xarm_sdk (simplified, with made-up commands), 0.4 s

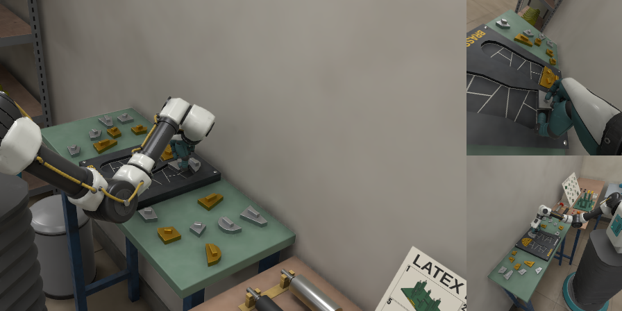R 566 -283 53, 4 3 -100, 70 71 5, 19, tips 17 23 106, 17 70 108, 7 44 73, -10 40 64, -21 39 58. Base. Camera -570 -861 829, 81 30 -50, 38 -92 7
arm.set_servo_cartesian([565.6, -283.0, 52.9, 177.2, 0.3, 135.3])
arm.set_gripper_position(169)
arm.move_thumb(16.9, 23.1, 106.2)
arm.move_index(17.3, 70.5, 107.6)
arm.move_middle(6.6, 44.1, 72.6)
arm.move_ring(-9.9, 40.1, 64.1)
arm.move_little(-21.3, 39.4, 57.6)
base.move(0.0, 0.0, 0.0)

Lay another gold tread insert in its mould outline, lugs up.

arm.set_servo_cartesian([464.2, -323.8, 53.9, 176.7, -0.1, 161.8])
arm.set_gripper_position(158)
arm.move_thumb(16.8, 23.3, 106.1)
arm.move_index(17.3, 69.6, 107.6)
arm.move_middle(6.6, 44.3, 73.2)
arm.move_ring(-9.9, 39.9, 65.7)
arm.move_little(-21.2, 39.3, 58.9)
base.move(-0.2, 0.2, 0.0)
